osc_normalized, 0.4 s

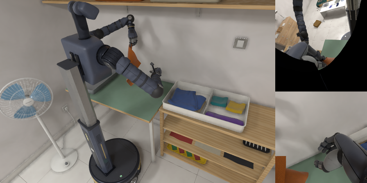R 579 -87 1061, 24 88 -41, 96 -27 0, 29, tips 15 25 124, 21 69 125, 4 69 125, -13 69 122, -27 71 109. L 553 134 1273, 0 10 -99, 61 79 8, 0, tips 16 -42 126, 25 -53 127, 3 -48 126, -13 -47 122, -28 -49 110. Base. Camera -480 -988 1880, 55 58 -60, 68 -73 -9

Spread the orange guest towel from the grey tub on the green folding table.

[-0.005, 0.006, 0.005, 0.000, 0.000, 0.000, 0.39, 0.000, 0.000, 0.000, 0.000, 0.000, 0.000, 0.000, 0.000, 0.000, 0.000, 0.000, 0.000, 0.000, 0.000, 0.000, -0.003, 0.000, -0.002, 0.000, -0.014, -0.041, 1.00, 0.000, 0.000, 0.000, 0.000, 0.000, 0.000, 0.000, 0.000, 0.000, 0.000, 0.000, 0.000, 0.000, 0.000, 0.000, 0.000, 0.000, 0.000]
